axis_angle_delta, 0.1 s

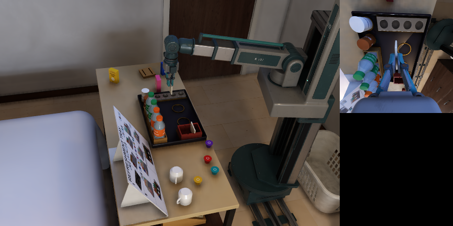R 661 66 161, 0 0 -100, -95 -31 0, 4. Base. Camera 703 1532 1225, -3 -75 -66, -100 0 4

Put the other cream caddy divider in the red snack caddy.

position: -2.7 7.2 -0.7; rotation: 0.02 0.08 -1.00 1.3; gripper: 0.0
